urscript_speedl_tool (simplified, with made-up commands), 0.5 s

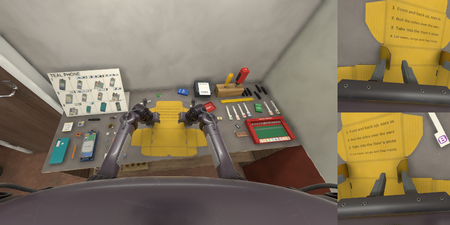R 88 751 408, -26 94 24, 96 27 0, 35. L -83 751 407, 26 94 24, 96 -26 -1, 35. Base. Head 0 57. Camera 1613, 0 84 54, 100 0 0

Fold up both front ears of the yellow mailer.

right: speedl(in_tool([-0.160, 0.084, -0.080, -0.23, -0.12, -0.05]), a=5)
right: rq_move(174)
left: speedl(in_tool([-0.162, -0.085, -0.079, 0.23, -0.12, 0.05]), a=5)
left: rq_move(175)
set_base([0.000, 0.000, 0.000])
set_head([0.00, 0.00])
